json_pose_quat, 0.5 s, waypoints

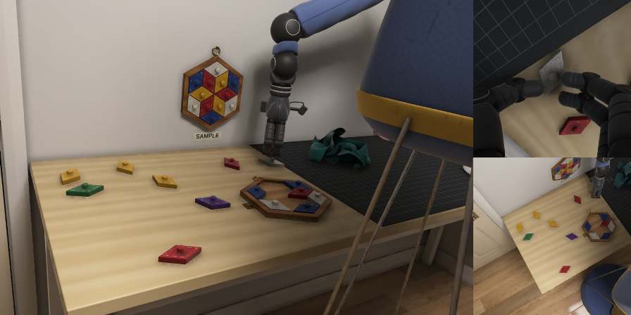R 618 -314 839, 0 -1 -100, -62 78 -1, 20, tips 0 -22 159, 15 20 160, -15 20 160. Base. Camera -49 601 1216, 62 -71 -34, -72 -69 12
{"arm": {"position": [0.618, -0.314, 0.839], "rotation": [0.000, 0.331, -0.944, 0.003], "gripper": 0.020, "thumb": [0.000, -0.022, 0.159], "index": [0.015, 0.020, 0.160], "middle": [-0.015, 0.020, 0.160]}, "base": [0.000, 0.000, 0.000]}

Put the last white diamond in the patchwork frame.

{"arm": {"position": [0.617, -0.313, 0.826], "rotation": [-0.004, 0.330, -0.944, 0.002]}}
